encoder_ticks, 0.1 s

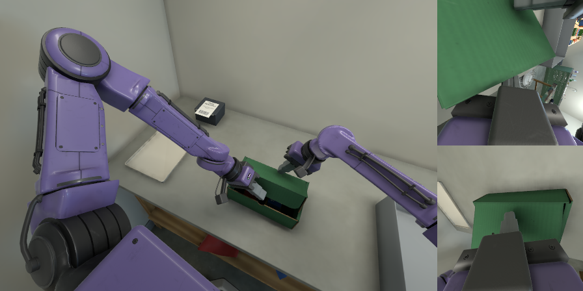R joints 86 14 86 73 -55 -76 70, 545 72 118, -4 42 -91, 9 -90 -42, 0. L joints 136 42 19 131 42 -6 -56, 415 91 122, 23 -69 -69, -10 -72 69, 0. Torso joints 749. Base. Head 34 49. Camera 114 44 663, 55 37 -75, 56 -83 0
3028,2204,3024,2875,1425,1185,2847,0,3600,2527,2265,3543,2525,1978,1413,0,749,0,0,2048,2437,2601

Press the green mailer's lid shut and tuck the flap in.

3020,2203,3020,2872,1419,1193,2841,0,3593,2532,2269,3541,2523,1986,1409,0,749,0,0,2048,2436,2601
